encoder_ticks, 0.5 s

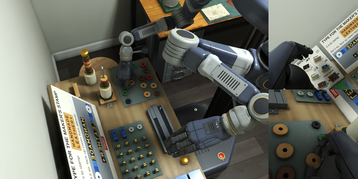R joints 81 25 -85 79 65 -70 -52, 404 -196 820, -21 18 -96, 67 74 0, 16, tips 17 24 106, 17 68 108, 7 44 66, -10 40 59, -22 41 54. L joints -23 105 67 120 -61 -115 -94, 420 320 1261, 25 -4 -97, -95 16 -26, 96, tips 15 12 123, 21 -106 124, 4 -106 125, -13 -107 122, -28 -104 102. Torso joints 691. Base. Camera 669 549 2022, -19 -50 -85, -94 35 0
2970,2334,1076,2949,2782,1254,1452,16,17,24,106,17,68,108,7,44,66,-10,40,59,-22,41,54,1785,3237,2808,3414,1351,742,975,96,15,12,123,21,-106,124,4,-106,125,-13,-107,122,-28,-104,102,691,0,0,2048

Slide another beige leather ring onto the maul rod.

2998,2332,1081,3062,2728,1240,1618,2,17,27,105,17,64,106,7,44,65,-10,41,59,-21,41,53,1785,3237,2808,3415,1351,741,975,96,15,12,123,21,-106,124,4,-106,125,-13,-107,122,-28,-104,102,691,0,0,2048
